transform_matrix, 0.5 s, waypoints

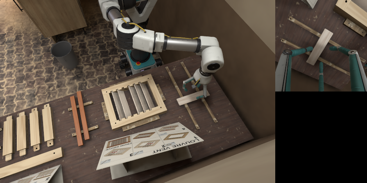R 697 101 80, 0 0 -100, -100 0 0, 70, tips 0 -41 200, 36 21 200, -36 21 199. Base. Camera 1004 -291 930, -44 10 -89, 32 95 -5
matrix: -0.003 -1.000 -0.002 0.697 -1.000 0.003 -0.003 0.101 0.003 0.002 -1.000 0.080; gripper: 0.070; thumb: 0.000 -0.041 0.200; index: 0.036 0.021 0.200; middle: -0.036 0.021 0.199
base: 0.000 0.000 0.000

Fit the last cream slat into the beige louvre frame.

matrix: -0.004 -1.000 -0.002 0.697 -1.000 0.004 -0.003 0.101 0.003 0.002 -1.000 0.020; thumb: 0.000 -0.042 0.200; index: 0.035 0.020 0.200; middle: -0.035 0.021 0.199
